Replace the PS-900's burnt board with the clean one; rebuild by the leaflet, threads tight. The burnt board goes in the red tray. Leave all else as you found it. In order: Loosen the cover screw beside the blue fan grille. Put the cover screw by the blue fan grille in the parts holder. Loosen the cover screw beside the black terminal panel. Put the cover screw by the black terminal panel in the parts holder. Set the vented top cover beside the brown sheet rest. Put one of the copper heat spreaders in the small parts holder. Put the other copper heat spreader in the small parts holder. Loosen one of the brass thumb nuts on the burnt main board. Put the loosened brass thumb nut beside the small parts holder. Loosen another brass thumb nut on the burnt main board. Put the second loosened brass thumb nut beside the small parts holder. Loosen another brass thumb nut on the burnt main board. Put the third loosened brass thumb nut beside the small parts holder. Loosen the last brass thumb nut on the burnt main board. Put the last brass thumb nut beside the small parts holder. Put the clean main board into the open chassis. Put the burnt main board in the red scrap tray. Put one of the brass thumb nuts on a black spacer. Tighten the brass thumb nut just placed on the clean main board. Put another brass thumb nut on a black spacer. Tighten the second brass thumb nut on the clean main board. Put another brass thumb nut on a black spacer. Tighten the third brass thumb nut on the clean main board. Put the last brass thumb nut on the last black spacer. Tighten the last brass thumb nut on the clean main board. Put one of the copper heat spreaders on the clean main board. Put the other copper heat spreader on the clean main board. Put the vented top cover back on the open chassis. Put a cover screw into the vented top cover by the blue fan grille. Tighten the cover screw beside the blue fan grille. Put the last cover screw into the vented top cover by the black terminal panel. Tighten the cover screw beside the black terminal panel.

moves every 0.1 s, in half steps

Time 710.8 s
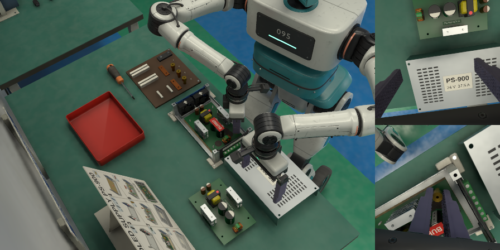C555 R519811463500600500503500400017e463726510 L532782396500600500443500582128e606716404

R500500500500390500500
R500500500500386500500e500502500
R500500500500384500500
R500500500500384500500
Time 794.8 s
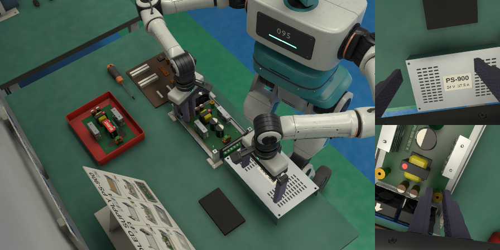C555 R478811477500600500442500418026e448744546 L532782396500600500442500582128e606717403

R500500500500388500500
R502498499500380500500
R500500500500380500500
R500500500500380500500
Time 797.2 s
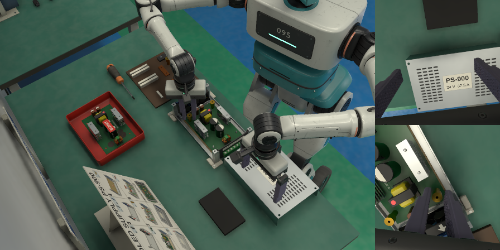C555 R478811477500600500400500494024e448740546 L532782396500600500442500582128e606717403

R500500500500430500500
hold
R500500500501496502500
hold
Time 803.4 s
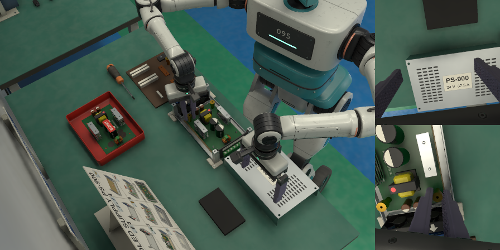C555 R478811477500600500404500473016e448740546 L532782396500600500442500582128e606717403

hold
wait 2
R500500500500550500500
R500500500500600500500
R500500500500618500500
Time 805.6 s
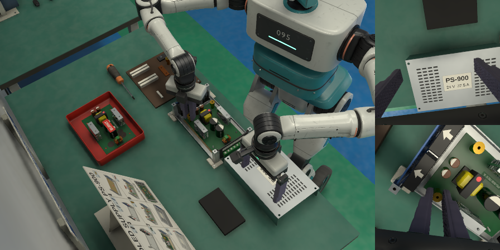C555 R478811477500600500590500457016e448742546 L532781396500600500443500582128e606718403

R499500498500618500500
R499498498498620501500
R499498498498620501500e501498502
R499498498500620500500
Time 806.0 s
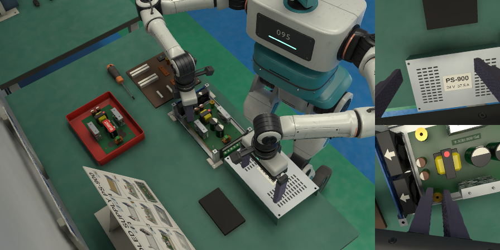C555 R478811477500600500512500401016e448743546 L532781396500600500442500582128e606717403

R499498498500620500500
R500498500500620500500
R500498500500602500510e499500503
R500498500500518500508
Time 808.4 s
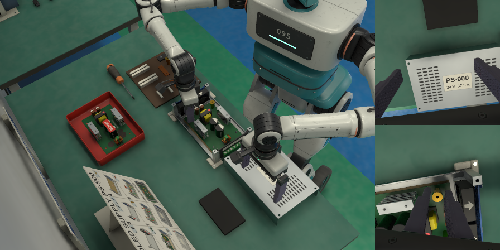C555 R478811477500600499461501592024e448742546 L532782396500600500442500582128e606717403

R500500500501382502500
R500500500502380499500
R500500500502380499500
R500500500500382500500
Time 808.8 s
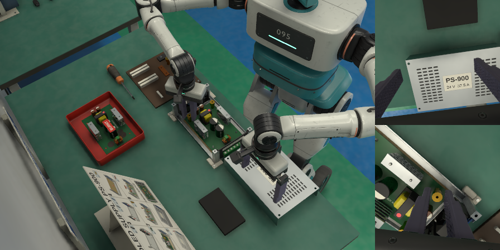C555 R478811477500600500407500537024e448741546 L532782396500600500442500582128e606717403

R500500500498390501476
R500500500500430500500
R500500500500474500500
hold
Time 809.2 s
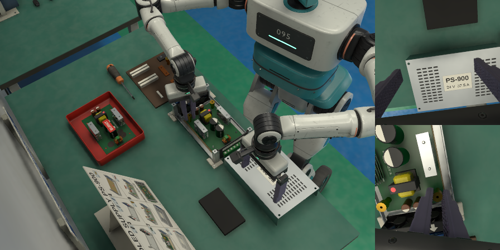C555 R478811477500600500403500474016e448741546 L532782396500600500442500582128e606717403

hold
hold
hold
R499500498500550500500e499490498
R499500498500600500500
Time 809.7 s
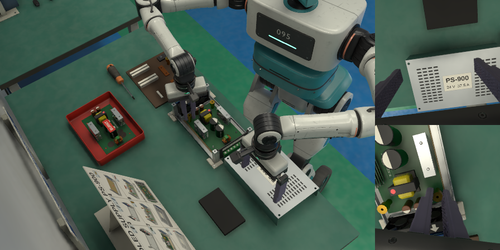C555 R478811477500600500402500478016e448741546 L532782396500600500442500582128e606717403

R499500498500618500500
R500500500500618500500
R500500500500620500500
R499500498500620500500
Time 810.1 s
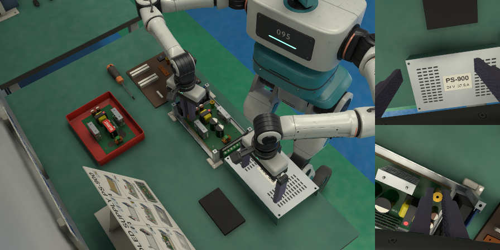C555 R478811477500600500421500561016e448741546 L532782396500600500442500582128e606717403

R499500498500620500500
R499500498500618500500e500498500
R500498500500618500500
R500498500500620500500
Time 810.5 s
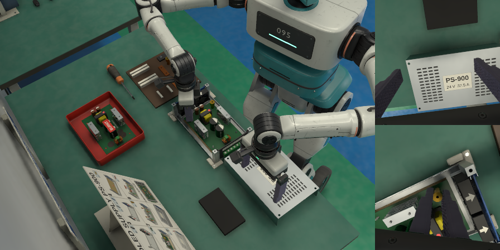C555 R478811477500600500499500600016e448741546 L532781396500600500442500582128e606716403

R500498500500620500500
R500498500500620500500e500500500
R500498500500620500500
R500498500500618500500
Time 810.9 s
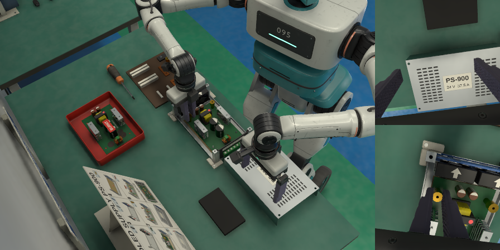C555 R478811477500600500584500554016e448742546 L532781396500600500442500582128e606716403

R500498500500618500500e499498498
R500498500500620500500
R500498500500620500500
R500498500500618500500
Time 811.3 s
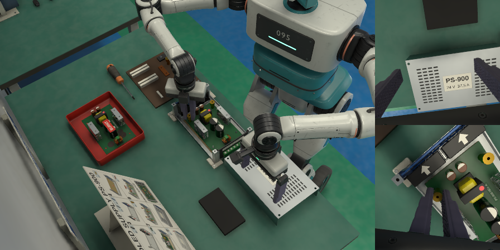C555 R478811477500600500595500468016e448742546 L532782396500600500442500582128e606718403

R500498500500618500500
R500498500500620500500e500494500
R500498500500620500500
R500498500500620500500
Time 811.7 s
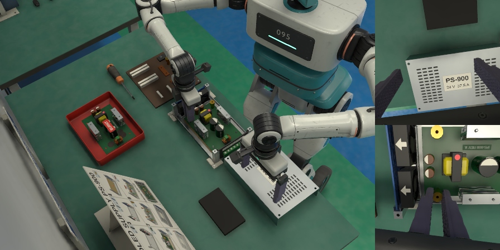C555 R478811477500600500534500406016e448742546 L532781396500600500443500582128e606717403

R500498500500620500500
R500498500500618500500
R500498500500618500500
R500498500500604500510
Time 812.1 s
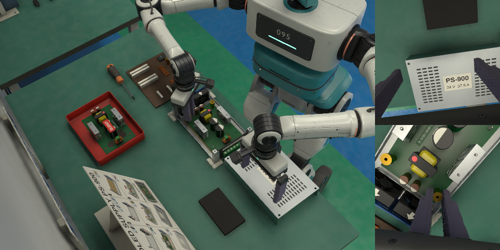C555 R478811477500600500447500415016e448744546 L532782396500600500442500582128e606717403

R500498500500520500508e500494500
R500498500500430500500
R500498500500388500500
R500498500500382500500
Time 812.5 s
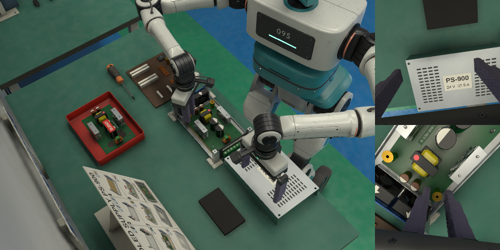C555 R478811477500600500462500408026e448743546 L532782396500600500442500582128e606717403

R500500500500380500500
R500502500500380500500e500496500
R500502500500380500500
R500500500500382500500
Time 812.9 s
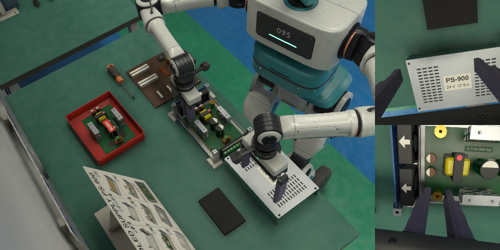C555 R478811477500600500558500419024e448742546 L532781396500600500442500582128e606716403

R501500502500382500500
R500500500500380500500
R500500500500380500500e498490501
R500500500500382500500
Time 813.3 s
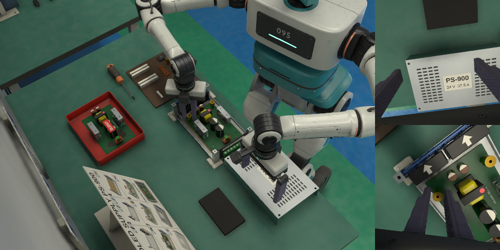C555 R478811477500600500600500495024e448742546 L532782396500600500442500582128e606717403

R500498500500382500500
R500498500499380498500
R500500500500380500500
R500500500500382500500
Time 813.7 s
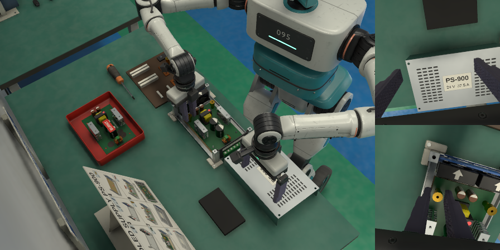C555 R478811477500600500566500575024e448742546 L532781396500600500442500582128e606718403

R500502500500382500500e500492500
R500502500500380500500
R500500500500380500500
R500500500500382500500
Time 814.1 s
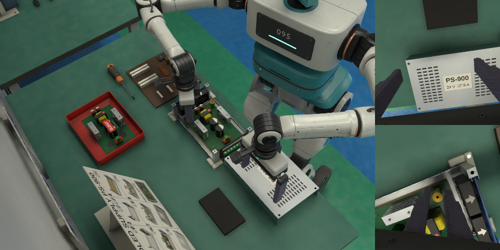C555 R478811477500600500482500598024e448741546 L532782396500600500442500582128e606717403

R500500500500382500500
R500500500501380502500
R500500500501380502500e500492496
R500500500500382500500
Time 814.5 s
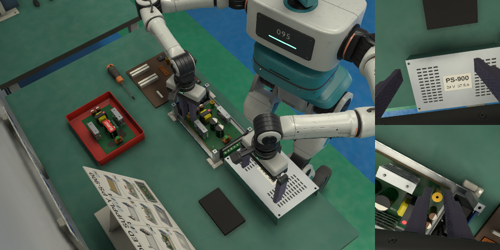C555 R478811477500600500412500547024e448741546 L532782396500600500442500582128e606717403

R500498500500382500500
R500500500500388500476
R500500500501430502500
R500500500501474502500
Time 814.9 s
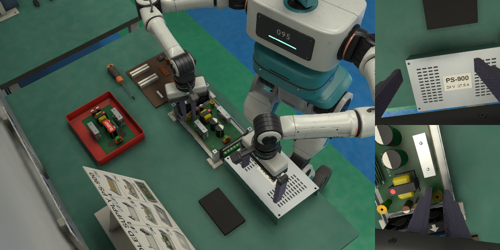C555 R478811477500600500403500475016e448741546 L532782396500600500442500582128e606717403

R500500500500496500500
hold
hold
hold
hold
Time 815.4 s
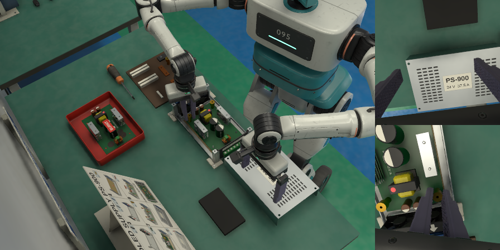C555 R478811477500600500404500474016e448741546 L532782396500600500442500582128e606717403

R500500500500546500500
R500500500500592500500
R500500500500610500500e500498500
R500500500500610500500
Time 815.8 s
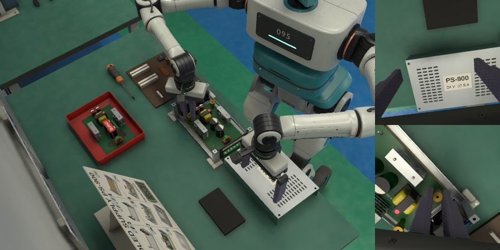C555 R478811477500600500407500538016e448741546 L532781396500600500443500582128e606717403

R500500500500610500500
R500500500500612500500
R500500500500612500500e500498500
R500498500500610500500
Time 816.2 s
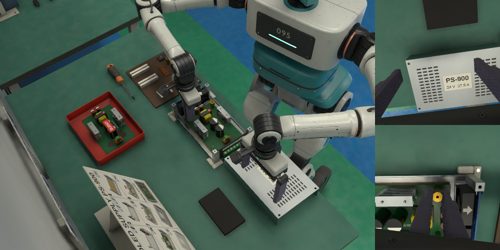C555 R478811477500600500466500594016e448741546 L532781396500600500442500582128e606717403

R500498500500610500500
R500498500500612500500
R500498500500612500500e499494498
R500498500500610500500
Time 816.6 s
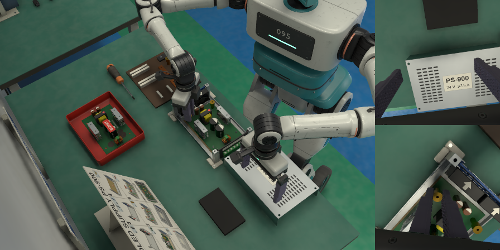C555 R478811477500600500547500588016e448741546 L532782396500600500442500582128e606717403

R500498500500610500500
R500498500500612500500
R500498500500612500500
R500498500500610500500
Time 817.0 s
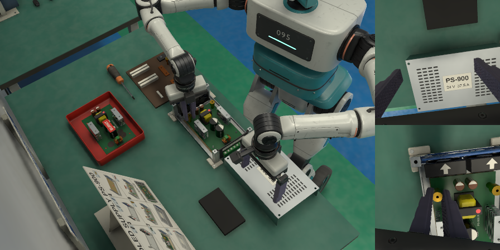C555 R478811477500600500594500534016e448742546 L532782396500600500442500582128e606718403

R500498500500610500500
R500498500500612500500
R500498500500614500500e500494500
R500498500500614500500
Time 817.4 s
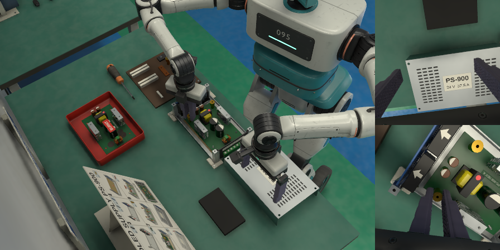C555 R478811477500600500584500445016e448742546 L532781396500600500443500582128e606718403

R500498500500614500500
R500498500500614500500
R500500500500614500500
R500500500500612500500
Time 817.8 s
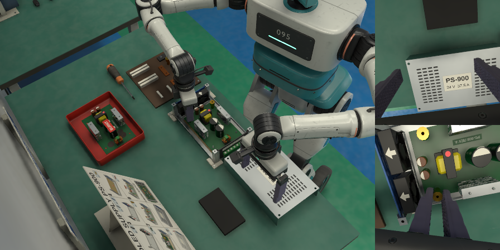C555 R478811477500600500515500401017e448743546 L532782396500600500442500582128e606717403

R500500500500612500500
R500500500500606500500e501496497
R500500500500568500500
hold
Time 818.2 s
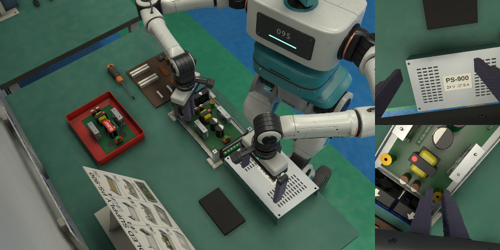C555 R478811477500600500457500410016e448743546 L532781396500600500442500582128e606717403

hold
hold
R500500500500524500500
R500500500500542500500
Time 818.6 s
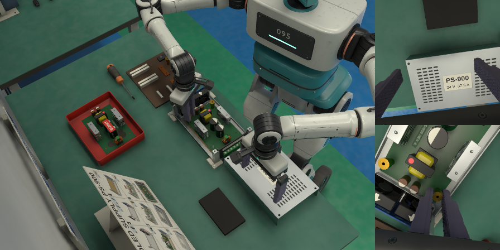C555 R478811477500600500446500416016e448743546 L532782396500600500442500582128e606717403

R500500500500532500500
hold
R500500500500506500500
hold
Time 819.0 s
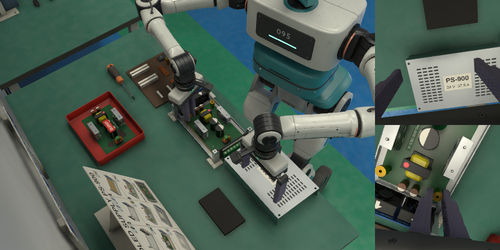C555 R478811477500600500439500421016e448743546 L532782396500600500442500582128e606717403

hold
R500500500500502500510
hold
hold
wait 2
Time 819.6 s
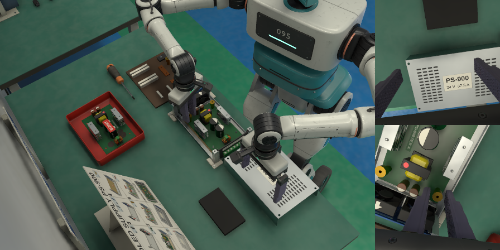C555 R478811477500600500438500421026e448743546 L532782396500600500442500582128e606717403

hold
R500496500
R500482500
R498466501500498500500
R497454508500480500500
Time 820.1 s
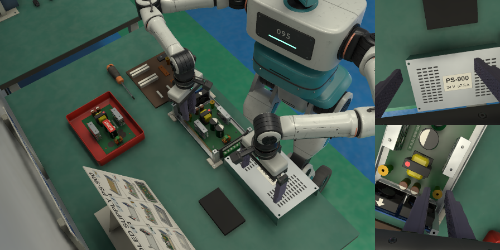C555 R478808477500600500438500421026e448742546 L532782396500600500442500582128e606717403

R496450518500456500503
R492464533500430500500
R489480546500408500500
R489494553502396499500
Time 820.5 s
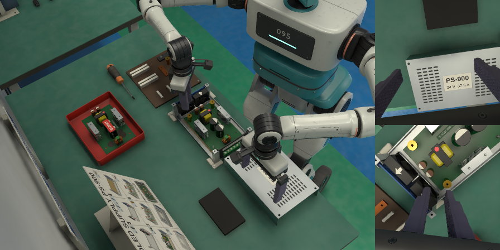C555 R476799482500600499474499403026e447739553 L532782396500600500442500582128e606717403

R487500554503394501500e503496555
R487500554501394502500
R487500554500394500500
R485502555502396499500
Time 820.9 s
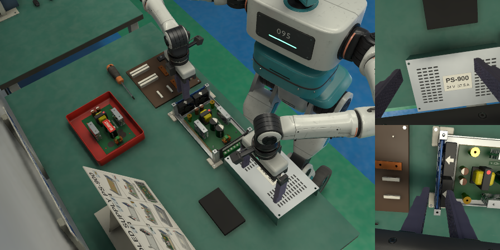C555 R473799495500600499559500419029e448739566 L532782396500600500442500582128e606717403

R487500554502396499500
R487500554500394500500
R487502554500394500500
R487504554500394500500
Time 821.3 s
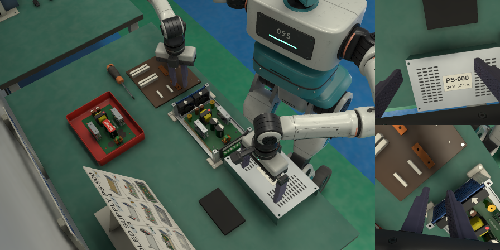C555 R470799506500600499597500476029e452740580 L532782396500600500442500582128e606717403

R487504554500394500500
R487504554502394499500
R487506554503394501500
R487506554501394502500
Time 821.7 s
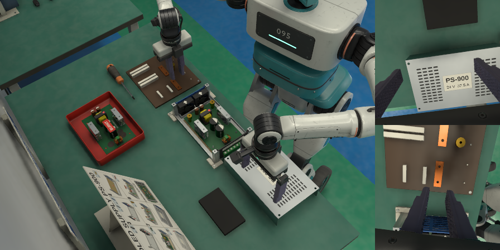C555 R467800519500600500579500561029e458740594 L532782396500600500442500582128e606717403

R487506554500396500500
R487506554502396499500
R487506554502394499500
R485506555500394500500e545500549
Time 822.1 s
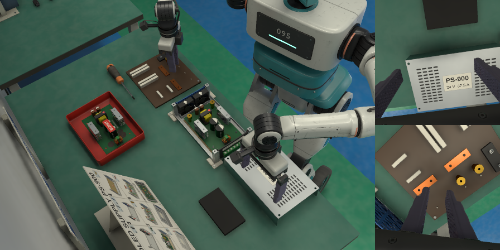C555 R463802531500600500513500599029e467738606 L532782396500600500442500582128e606717403

R487508554500396500500e546504546
R489516546501408502500e538502535
R492522533501428502500e529498526
R496516518500458500500
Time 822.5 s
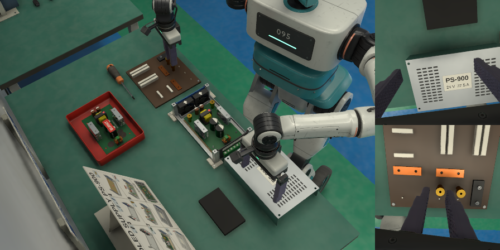C555 R461805541500600500448500585029e475738614 L532781396500600500443500582128e606717403

R498506505
hold
hold
R501516502
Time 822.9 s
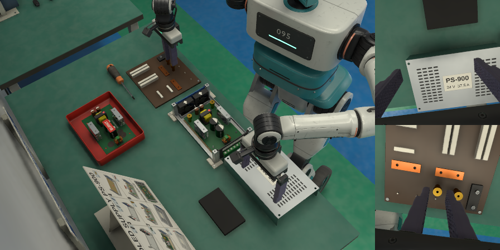C555 R461806541500600499443501582029e476738615 L532782396500600500442500582128e606717403

R502532504
R501536502
R502530499
R502516499
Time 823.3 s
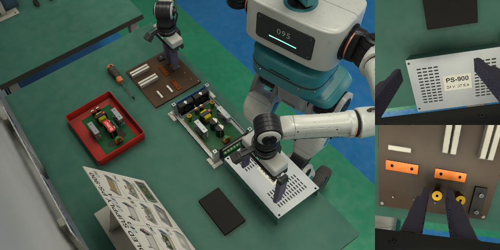C555 R461812542500600500443500582029e476738615 L532782396500600500442500582128e606717403

R500504500
hold
R500500500500500500471
hold
hold
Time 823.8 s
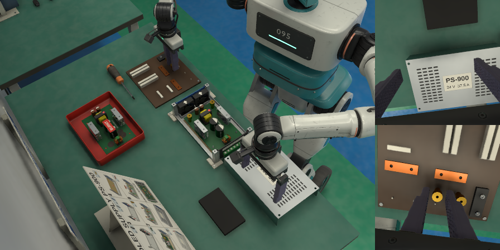C555 R461813542500600500443500582027e476738615 L532782396500600500442500582128e606717403

hold
hold
hold
R499494498500498500500
R500468496500494500500
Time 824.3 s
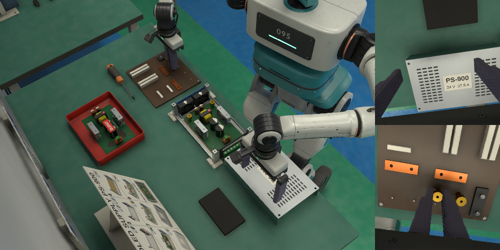C555 R461813542500600500443500582016e476738615 L532782396500600500442500582128e606717403

R504440489500488500500
R517438458500480500500
R528450426502472499500
R535464409502468499500
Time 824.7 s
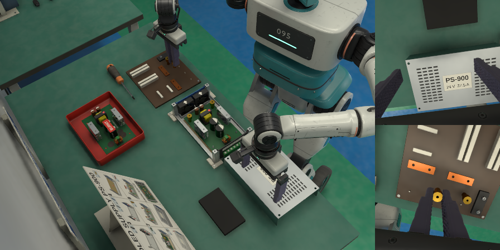C555 R464801533500600500431500572016e468738608 L532781396500600500442500582128e606717403

R536472403500466500500
R537476401500466500500
R536480399499468498500e440492380 Le500498500
R538486398497468499500
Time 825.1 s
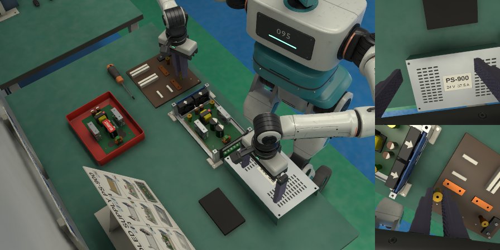C555 R472796514500600501417499555016e452739582 L532782396500600500442500582128e606717403

R539490400498468501500
R538496398498468501500
R538498398497466499500
R538500398499466498500e500492384
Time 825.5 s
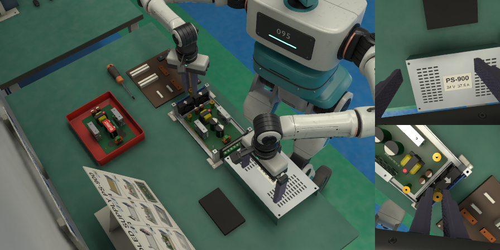C555 R482794489500600501405500530016e447738555 L532782396500600500442500582128e606717403

R538500398498468501500e507492389
R538500398498468501500
R538500398497468499500
R536502399497468499500
